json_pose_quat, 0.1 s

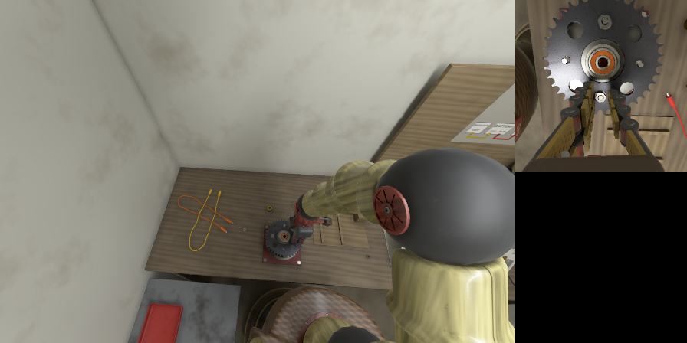R 343 161 137, -1 -1 -100, 94 34 -1, 19. Base. Camera 43 219 976, 53 20 -82, 35 -94 0
{"arm": {"position": [0.343, 0.161, 0.137], "rotation": [0.002, -0.573, -0.820, 0.004], "gripper": 0.019}, "base": [0.000, 0.000, 0.000]}

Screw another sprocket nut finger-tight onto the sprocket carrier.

{"arm": {"rotation": [0.002, -0.353, -0.936, -0.001]}}
